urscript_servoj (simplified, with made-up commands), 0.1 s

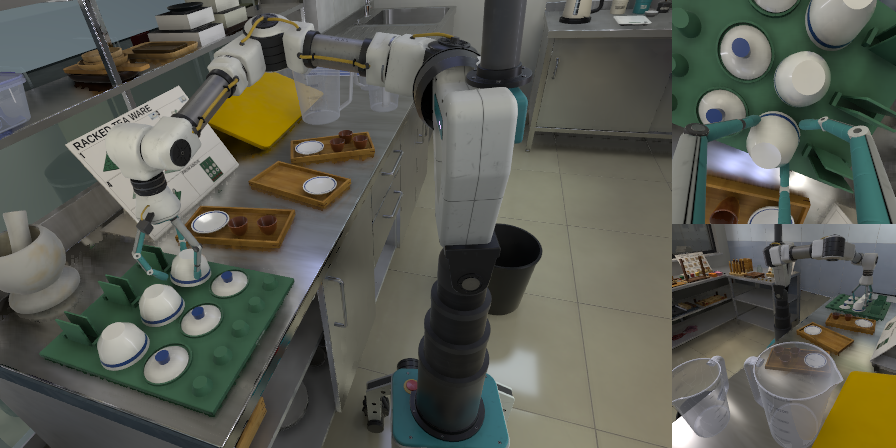R joints 103 20 -109 97 96 -72 92, 606 2 898, 4 3 -100, 95 -31 2, 73, tips 0 -47 199, 28 16 198, -42 25 199. Torso joints 338. Base. Camera 147 618 1475, 13 -80 -59, -99 -10 -9
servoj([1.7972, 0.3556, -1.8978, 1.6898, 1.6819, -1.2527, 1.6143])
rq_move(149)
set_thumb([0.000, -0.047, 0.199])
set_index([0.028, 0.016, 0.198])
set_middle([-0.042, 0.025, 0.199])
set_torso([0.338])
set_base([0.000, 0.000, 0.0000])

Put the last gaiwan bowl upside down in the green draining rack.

servoj([1.7758, 0.3468, -1.9047, 1.6739, 1.6619, -1.2362, 1.6118])
rq_move(171)
set_thumb([0.000, -0.037, 0.198])
set_index([0.028, 0.017, 0.198])
set_middle([-0.031, 0.012, 0.197])
set_base([0.000, 0.000, -0.0001])
